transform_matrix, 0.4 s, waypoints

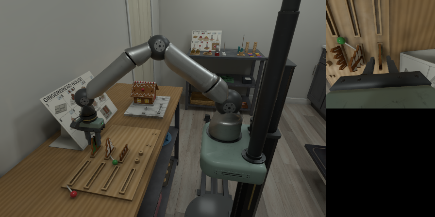R 617 184 68, 0 0 -100, 100 0 0, 34. Base. Camera 141 827 620, 20 -86 -47, -98 -22 -2
matrix: -0.005 1.000 0.001 0.617 1.000 0.005 0.000 0.184 0.000 0.001 -1.000 0.068; gripper: 0.034
base: 0.000 0.000 0.000

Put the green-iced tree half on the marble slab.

matrix: -0.004 1.000 0.000 0.617 1.000 0.004 0.000 0.184 0.000 0.000 -1.000 0.069; gripper: 0.000
